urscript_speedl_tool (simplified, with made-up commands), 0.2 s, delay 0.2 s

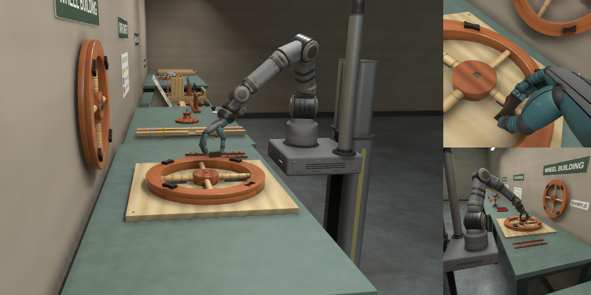R -21 366 1332, 9 96 -27, -98 4 -19, 34, tips 13 15 104, 18 61 105, 4 62 105. Base. Camera 463, 0 26 97, 100 -1 0

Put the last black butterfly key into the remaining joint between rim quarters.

speedl(in_tool([0.252, -0.016, 0.079, 0.31, 0.00, -0.83]), a=5)
rq_move(195)
set_thumb([0.000, 0.000, 0.000])
set_index([0.000, 0.000, 0.000])
set_middle([0.000, 0.000, 0.000])
set_base([0.000, 0.000, 0.00])
